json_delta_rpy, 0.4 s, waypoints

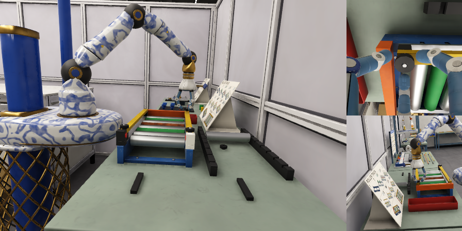R 518 252 122, 0 1 -100, -48 -88 -1, 40, tips 0 -28 146, 24 14 146, -24 14 146. Base. Camera 486 -837 286, -3 98 -19, 100 4 4

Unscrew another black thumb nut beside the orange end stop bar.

{"arm": {"position": {"x": 0.2, "y": -0.8, "z": -0.5}, "rotation": {"roll": -0.1, "pitch": 0.0, "yaw": -5.7}, "grip": 0.27, "thumb": {"thumb_x": 0.0, "thumb_y": 2.5, "thumb_z": 0.0}, "index": {"index_x": -1.5, "index_y": -1.0, "index_z": 0.0}, "middle": {"middle_x": 1.4, "middle_y": -1.0, "middle_z": 0.0}}}
